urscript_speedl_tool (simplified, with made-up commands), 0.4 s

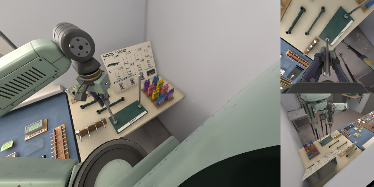R -154 340 231, 0 100 0, 97 0 -25, 10. Base. Camera 591, 0 77 63, 100 0 0

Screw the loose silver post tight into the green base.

speedl(in_tool([-0.001, 0.002, 0.000, 0.00, 0.00, -0.08]), a=5)
rq_move(204)
set_base([0.000, 0.000, 0.000])
